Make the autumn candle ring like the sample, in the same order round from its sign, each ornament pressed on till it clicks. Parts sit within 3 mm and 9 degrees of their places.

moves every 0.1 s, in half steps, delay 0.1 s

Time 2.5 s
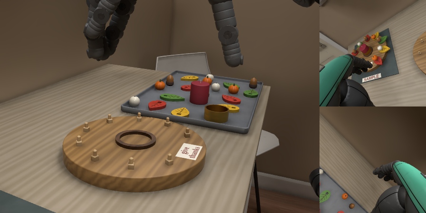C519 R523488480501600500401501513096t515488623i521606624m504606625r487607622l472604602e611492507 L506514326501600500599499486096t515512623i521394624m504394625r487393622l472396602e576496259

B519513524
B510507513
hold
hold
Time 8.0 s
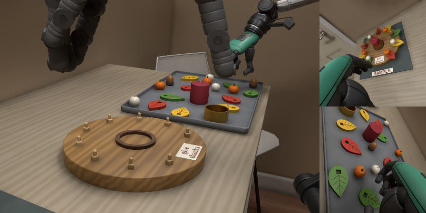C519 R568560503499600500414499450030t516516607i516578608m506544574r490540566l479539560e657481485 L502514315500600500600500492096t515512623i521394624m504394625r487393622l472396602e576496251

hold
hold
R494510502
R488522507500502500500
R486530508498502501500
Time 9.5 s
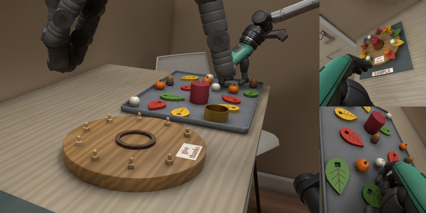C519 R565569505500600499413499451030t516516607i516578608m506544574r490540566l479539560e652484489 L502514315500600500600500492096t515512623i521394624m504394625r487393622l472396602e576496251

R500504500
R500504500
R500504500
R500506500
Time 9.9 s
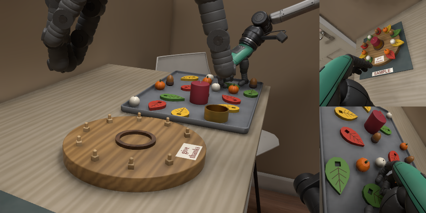C519 R565570505500600499413499451030t516516607i516578608m506544574r490540566l479539560e652484489 L502514315500600500600500492096t515512623i521394624m504394625r487393622l472396602e576496251

R500500500
hold
hold
hold
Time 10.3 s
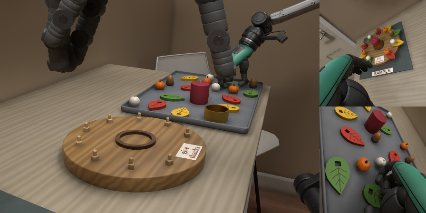C519 R565571505500600499413499451030t516516607i516578608m506544574r490540566l479539560e652484489 L502514315500600500600500492096t515512623i521394624m504394625r487393622l472396602e576496251

hold
Ri500501500
Rt500501499i500498500
Rt500504499i500495500
R501500502i501495500
Rt501505500i501495500
Rt501504500i501495500
Rt500500499i500499500
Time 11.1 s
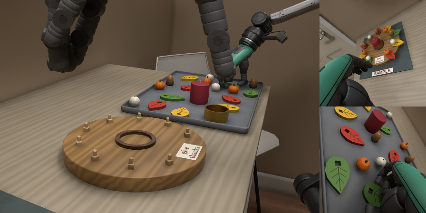C519 R565571505500600499413499451024t516520606i517573608m506544574r490540566l479539560e652484489 L502514315500600500600500492096t515512623i521394624m504394625r487393622l472396602e576496251

Rt500504499i501495498m500500498r500500498l500500498
R500498500t500509498i501491497m500500497r500500497
R500486500t500510498i501490496m500500497r500500497l501500497
R498468496t501511497i502488496m500500497r500500497
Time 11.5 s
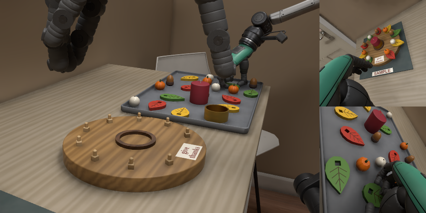C519 R565570505500600499413499451023t516520606i517572607m506544572r490540564l478539558e652484489 L502514315500600500600500492096t515512623i521394624m504394625r487393622l472396602e576496251

R490446487501496502500t501512497i502488496m500500497r500500497l501501498
R480430473501492502500m500500497r500500497l501500498
R464428454500486500500m500500497r500500497l500500498
R449438434499480498500
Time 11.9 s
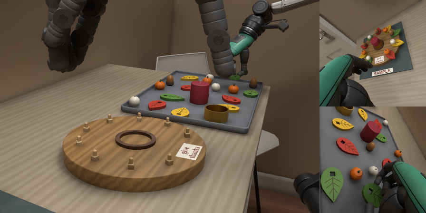C519 R563560502499600499414499448022t517520607i517572608m506544568r490540560l479540555e654481487 L502514315500600500600500492096t515512623i521394624m504394625r487393622l472396602e576496251

R439456421499474498500t501512496m500500497r500501497l500500498
R435468416498474501500
R435478414498474501500
R435484414498472501500t500512496m500501498r499501499l500501499
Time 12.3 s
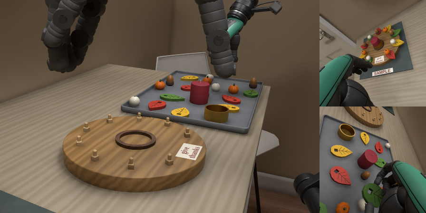C519 R552550487500600499424500434022t517520607i517572608m506544565r491541557l479540553e647480492 L502514315500600500600500492096t515512623i521394624m504394625r487393622l472396602e576496251

R434488413498472501500
R433490411501474502500
R435494410501474502500r500502499l500501499
R436496412498472501500
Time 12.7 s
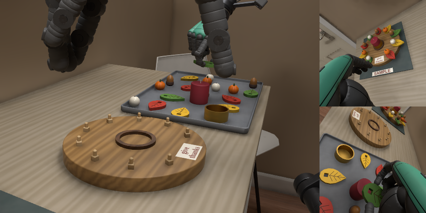C519 R537547468500600500439500421023t517520607i517572608m506545563r490542557l478541552e631483500 L502514315500600500600500492096t515512623i521394624m504394625r487393622l472396602e576496251

R434498413498472501500
R434500413499474503500
R434502413501474502500
R434504413500472500500
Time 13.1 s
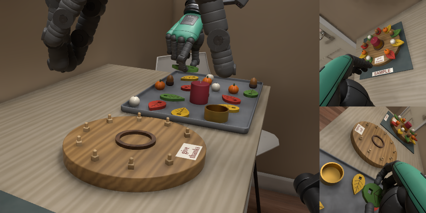C519 R523546449500600499457500410023t517520607i517572608m506545563r490543556l478541551e608490503 L502514315500600500600500492096t515512623i521394624m504394625r487393622l472396602e576496251

R434504413500472500500e384524474
R436506412499474503500e388518464
R436506412499474503500
R436510412501472502500
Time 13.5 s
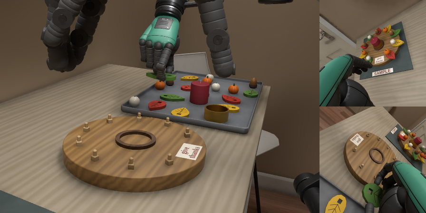C519 R509547431501600500476500403023t517520607i517572608m506545563r490543556l478541551e583495498 L502514315500600500600500492096t515512623i521394624m504394625r487393622l472396602e576496251

R434510413501472502500
R434512413501474502500
R436512414498474501500e411510415
R436514414499474503500
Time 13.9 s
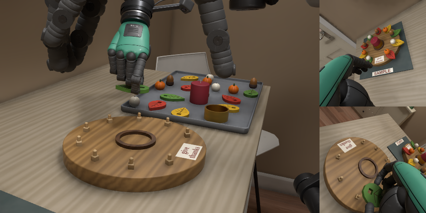C519 R495550412501600500496500400023t517520607i517572608m506545563r490543556l478541551e560500484 L502514315500600500600500492096t515512623i521394624m504394625r487393622l472396602e576496251

R435518414501474502500
R435520414501474502500
R439522419501474502500
R447524429501478502500
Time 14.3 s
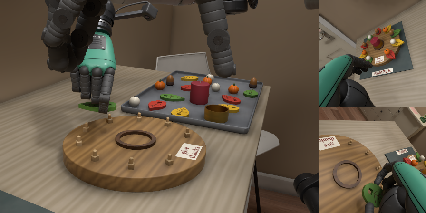C519 R481553393501600500516499401023t517520607i517572608m506545563r490543556l478541551e544502460 L502514315500600500600500492096t515512623i521394624m504394625r487393622l472396602e576496251

R461524447501484502500
R476520467501490502500
R488512487
hold
